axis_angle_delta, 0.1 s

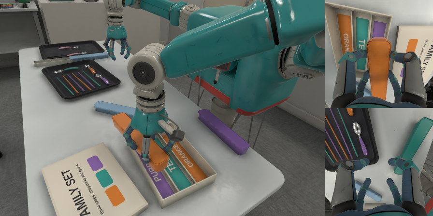R 408 -304 139, 1 1 -100, -70 71 0, 60, tips 0 -37 123, 36 0 123, 0 36 123, -36 0 123. L 502 223 98, -1 -1 -100, 57 82 -1, 57, tips 0 35 122, 36 0 122, 0 -36 122, -36 0 122. Base. Camera 654 528 455, -42 -71 -57, -88 47 6

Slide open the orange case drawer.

right position: -0.1 -0.1 0.0; rotation: -0.07 -0.87 -0.49 0.1; gripper: 6.0; thumb: 0.0 0.0 0.0; index: 0.0 0.0 0.0; middle: 0.0 0.0 0.0; ring: 0.0 0.0 0.0
left position: 0.0 -0.1 0.0; gripper: 4.3; thumb: 0.0 -2.2 -0.8; index: -3.1 0.0 -1.3; middle: 0.0 3.1 -1.3; ring: 3.1 0.0 -1.3
base: 1.3 -0.3 3.8
